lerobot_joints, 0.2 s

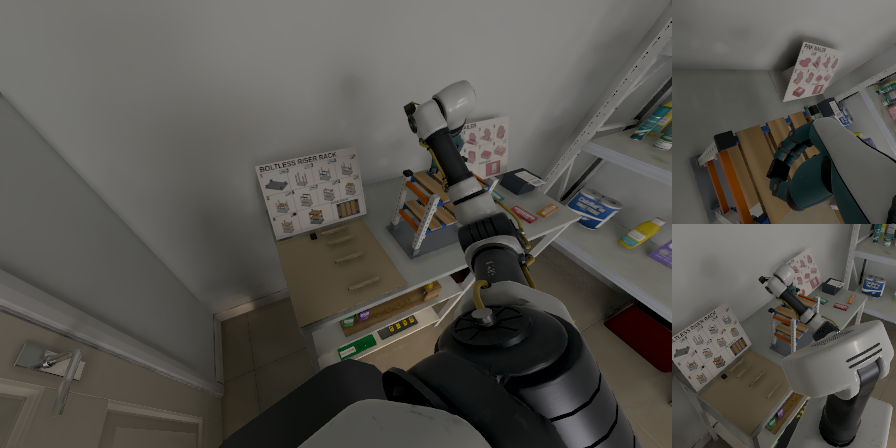R joints 36 57 85 24 -107 46, 417 -637 339, -10 6 -99, 41 -91 -10, 19, tips 14 29 124, 24 64 125, 6 63 125, -10 43 56, -22 42 51. Torso joints 457. Base. Camera 60 -50 712, 59 -37 -71, -53 -85 0
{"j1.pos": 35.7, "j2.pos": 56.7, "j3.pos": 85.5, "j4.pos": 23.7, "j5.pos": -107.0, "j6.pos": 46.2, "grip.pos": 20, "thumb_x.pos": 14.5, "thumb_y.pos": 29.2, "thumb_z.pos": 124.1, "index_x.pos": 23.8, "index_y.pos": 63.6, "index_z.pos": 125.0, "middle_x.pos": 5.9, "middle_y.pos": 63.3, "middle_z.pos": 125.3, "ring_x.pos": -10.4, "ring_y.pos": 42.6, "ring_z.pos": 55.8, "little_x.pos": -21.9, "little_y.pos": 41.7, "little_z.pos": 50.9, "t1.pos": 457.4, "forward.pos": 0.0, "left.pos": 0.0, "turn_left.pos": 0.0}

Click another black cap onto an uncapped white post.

{"j1.pos": 36.8, "j2.pos": 61.4, "j3.pos": 78.0, "j4.pos": 23.7, "j5.pos": -104.0, "j6.pos": 48.2, "grip.pos": 5, "thumb_x.pos": 17.2, "thumb_y.pos": 51.1, "thumb_z.pos": 116.5, "index_x.pos": 21.9, "index_y.pos": 53.1, "index_z.pos": 122.1, "middle_x.pos": 5.4, "middle_y.pos": 51.8, "middle_z.pos": 120.5, "ring_x.pos": -10.6, "ring_y.pos": 42.9, "ring_z.pos": 55.4, "little_x.pos": -21.2, "little_y.pos": 40.8, "little_z.pos": 51.8, "t1.pos": 457.4, "forward.pos": 0.0, "left.pos": 0.1, "turn_left.pos": 0.0}
